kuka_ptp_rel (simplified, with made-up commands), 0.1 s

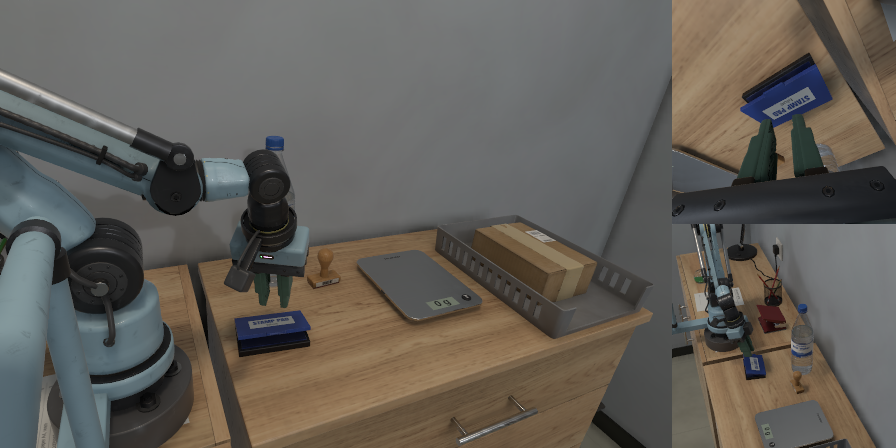R joints 1 -35 118 15 82 -63, 207 54 92, 14 26 -95, -87 48 0, 20. Camera 51 -443 450, 41 81 -42, 91 -41 8

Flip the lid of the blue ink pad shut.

PTP_REL {A1 -0.91, A2 4.26, A3 5.10, A4 -0.53, A5 0.19, A6 0.79}
GRIP(0.3)
